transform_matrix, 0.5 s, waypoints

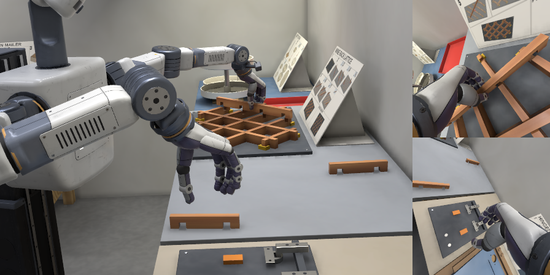R 501 -261 224, 0 0 -100, 57 82 0, 50, tips 15 14 125, 21 79 126, 4 79 125, -12 80 122, -27 82 109. L 299 905 70, -14 -7 -99, -55 -82 14, 10, tips 17 -35 125, 22 -61 124, 4 -59 122, -13 -68 122, -28 -71 110. Base. Camera 806 -1104 598, -32 90 -30, 95 31 -6
right matrix: -0.823 0.569 0.000 0.501 0.569 0.823 0.003 -0.261 0.002 0.003 -1.000 0.224; gripper: 0.050; thumb: 0.015 0.014 0.125; index: 0.021 0.079 0.126; middle: 0.004 0.079 0.125; ring: -0.012 0.080 0.122; little: -0.027 0.082 0.109
left matrix: 0.822 -0.551 -0.140 0.299 -0.564 -0.823 -0.070 0.905 -0.077 0.137 -0.988 0.070; gripper: 0.010; thumb: 0.017 -0.035 0.125; index: 0.022 -0.061 0.124; middle: 0.004 -0.059 0.122; ring: -0.013 -0.068 0.122; little: -0.028 -0.071 0.110
base: 0.000 0.000 0.000

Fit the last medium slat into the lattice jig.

right matrix: -0.824 0.567 0.003 0.501 0.567 0.824 0.005 -0.261 0.000 0.005 -1.000 0.224; thumb: 0.015 0.013 0.125; middle: 0.004 0.080 0.125; ring: -0.012 0.082 0.122
left matrix: 0.828 -0.542 -0.143 0.299 -0.554 -0.830 -0.064 0.905 -0.084 0.132 -0.988 0.059; gripper: 0.000; thumb: 0.019 -0.058 0.117; index: 0.021 -0.050 0.120; middle: 0.004 -0.049 0.118; ring: -0.013 -0.069 0.122; little: -0.027 -0.071 0.110
